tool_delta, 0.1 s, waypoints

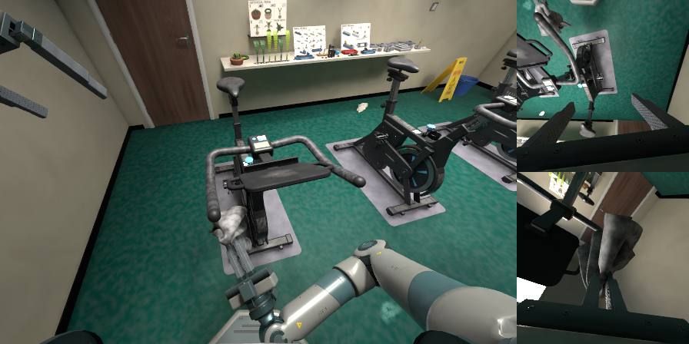R -83 520 229, -48 -29 83, -83 44 -33, 12. L -395 185 374, 12 88 45, -96 22 -18, 128. Base. Head 0 47. Camera 1510, 0 73 68, 100 0 0

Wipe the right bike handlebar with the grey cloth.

R438470522501498499494 L500500501 B501500500
